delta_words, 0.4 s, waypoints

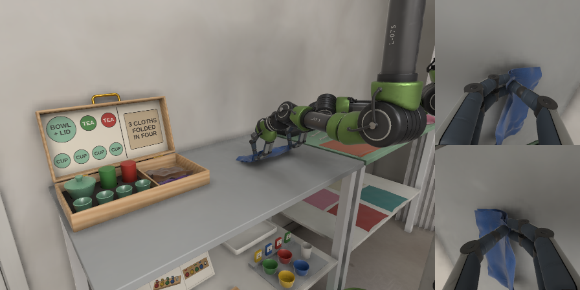R 323 392 1149, -21 94 26, 58 34 -74, 0, tips 0 -7 146, 12 7 146, -12 8 147. L 153 391 1015, -21 94 27, -62 -34 71, 0, tips 0 10 145, 12 -4 146, -12 -3 147. Base. Camera 1290, 0 32 95, 100 1 0

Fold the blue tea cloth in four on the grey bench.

R right 16 down 21 near 19 tipaway 2 tipleft 1 open 1t500524486i500483492m500480490 L right 16 down 21 near 19 tipaway 2 tipleft 2t500476487i500518491m500519489 B500500500
